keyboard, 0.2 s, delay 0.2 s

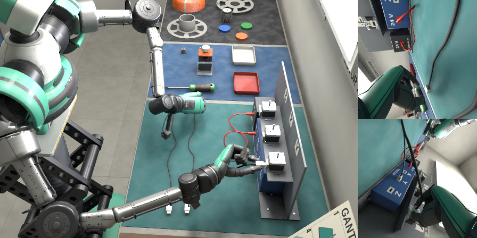R 215 837 706, 99 10 1, 0 -5 100, 2, tips 15 34 124, 16 58 125, 7 44 65, -10 42 58, -22 41 53. L 54 942 1078, 7 59 81, -100 1 8, 14, tips 15 -26 124, 15 -67 125, 7 -44 75, -10 -40 66, -21 -39 60. Base. Camera 1840, 0 68 73, 100 0 0

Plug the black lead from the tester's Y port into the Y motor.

R> x2 index 0 -1 -1 little -1 1 -1
